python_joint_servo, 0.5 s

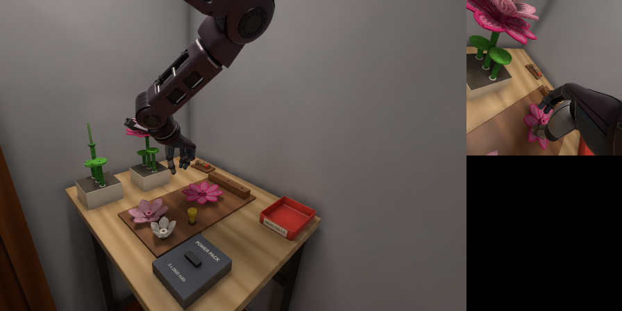R joints 78 44 -133 108 19 -65 130, 443 -219 118, -1 0 -100, 90 -43 0, 27, tips 12 19 105, 20 59 105, 5 59 105, -8 34 56, -18 32 50. Torso joints 824. Base. Camera -127 -368 402, 92 0 -38, 3 -100 7
arm.servo_j([1.366, 0.760, -2.328, 1.892, 0.327, -1.135, 2.260])
arm.gripper.move(0.027)
arm.move_thumb(0.012, 0.019, 0.105)
arm.move_index(0.020, 0.059, 0.105)
arm.move_middle(0.005, 0.059, 0.105)
arm.move_ring(-0.008, 0.034, 0.056)
arm.move_little(-0.018, 0.032, 0.050)
torso.move(0.824)
base.move(0.000, 0.000, 0.000)

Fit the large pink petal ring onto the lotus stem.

arm.servo_j([1.138, 0.884, -2.117, 1.619, 0.214, -0.882, 2.077])
arm.move_thumb(0.013, 0.019, 0.105)
arm.move_index(0.020, 0.059, 0.106)
arm.move_ring(-0.008, 0.035, 0.055)
